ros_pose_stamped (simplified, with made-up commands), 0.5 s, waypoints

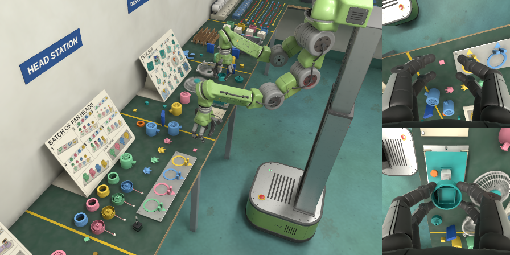R 529 -68 153, 0 0 -100, 100 3 0, 33, tips 19 -24 146, 18 26 146, -18 26 146, -18 -25 146. L 449 455 143, 0 0 -100, 27 96 0, 38, tips 18 27 146, 18 -27 147, -18 -27 146, -18 27 146. Base. Camera 71 1605 1197, 27 -72 -64, -93 -38 3
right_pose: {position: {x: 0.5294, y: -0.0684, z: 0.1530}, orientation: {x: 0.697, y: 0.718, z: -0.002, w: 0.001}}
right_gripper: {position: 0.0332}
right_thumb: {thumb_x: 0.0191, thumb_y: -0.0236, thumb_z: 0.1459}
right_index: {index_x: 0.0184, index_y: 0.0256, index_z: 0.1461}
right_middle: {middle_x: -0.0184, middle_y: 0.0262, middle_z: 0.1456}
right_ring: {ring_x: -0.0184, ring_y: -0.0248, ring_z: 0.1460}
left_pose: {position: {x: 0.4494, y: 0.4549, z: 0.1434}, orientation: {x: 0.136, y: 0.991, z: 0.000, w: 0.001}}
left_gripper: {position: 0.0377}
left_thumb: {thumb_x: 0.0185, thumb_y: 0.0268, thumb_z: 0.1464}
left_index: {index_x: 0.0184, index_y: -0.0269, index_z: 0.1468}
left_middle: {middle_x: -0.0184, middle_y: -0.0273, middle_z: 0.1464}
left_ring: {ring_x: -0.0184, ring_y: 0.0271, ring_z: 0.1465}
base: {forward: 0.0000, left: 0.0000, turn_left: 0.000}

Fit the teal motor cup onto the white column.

right_pose: {position: {x: 0.5295, y: -0.0663, z: 0.1412}, orientation: {x: 0.696, y: 0.718, z: 0.001, w: 0.000}}
right_gripper: {position: 0.0181}
right_thumb: {thumb_x: 0.0181, thumb_y: -0.0040, thumb_z: 0.1389}
right_index: {index_x: 0.0194, index_y: -0.0039, index_z: 0.1346}
right_middle: {middle_x: -0.0174, middle_y: -0.0024, middle_z: 0.1351}
right_ring: {ring_x: -0.0174, ring_y: 0.0027, ring_z: 0.1350}
left_pose: {position: {x: 0.4493, y: 0.4545, z: 0.1437}, orientation: {x: 0.136, y: 0.991, z: 0.000, w: 0.000}}
left_gripper: {position: 0.0379}
left_thumb: {thumb_x: 0.0185, thumb_y: 0.0272, thumb_z: 0.1463}
left_index: {index_x: 0.0184, index_y: -0.0271, index_z: 0.1460}
left_middle: {middle_x: -0.0184, middle_y: -0.0280, middle_z: 0.1463}
left_ring: {ring_x: -0.0184, ring_y: 0.0269, ring_z: 0.1465}
base: {forward: 0.0002, left: 0.0001, turn_left: 0.000}
